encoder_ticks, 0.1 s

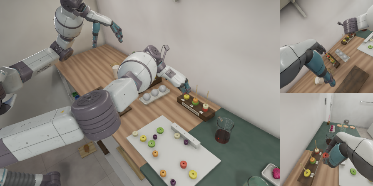R joints 132 12 -102 68 -121 93 -39, 985 -27 176, 44 11 -89, 23 -97 -1, 8, tips 20 39 153, 23 78 155, 9 55 79. L joints 114 50 -38 112 68 -112 45, 689 274 398, 0 0 -100, -100 0 0, 119, tips 22 14 152, 30 -130 154, 6 -130 154. Torso joints 363. Base. Camera 584 -700 756, 19 78 -60, 94 -32 -11
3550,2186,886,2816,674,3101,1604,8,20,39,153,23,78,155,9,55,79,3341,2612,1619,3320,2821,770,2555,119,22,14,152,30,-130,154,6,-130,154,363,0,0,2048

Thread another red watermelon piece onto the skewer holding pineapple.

3548,2104,893,2680,675,3074,1552,0,26,64,144,28,53,145,9,55,79,3340,2612,1620,3320,2822,771,2556,119,22,14,152,30,-130,154,6,-130,154,363,0,0,2048
